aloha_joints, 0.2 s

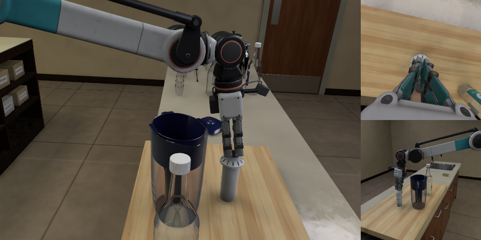R joints 78 73 104 -3 80 -165, 214 -899 221, -1 -17 -98, -100 4 0, 6. Torso joints 362. Camera -507 -761 623, 91 0 -42, 2 -100 5
[1.357, 1.269, 1.820, -0.048, 1.397, -2.879, 0.05, 0.362]

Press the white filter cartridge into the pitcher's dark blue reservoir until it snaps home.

[1.358, 1.258, 1.803, -0.047, 1.397, -2.880, 0.00, 0.362]
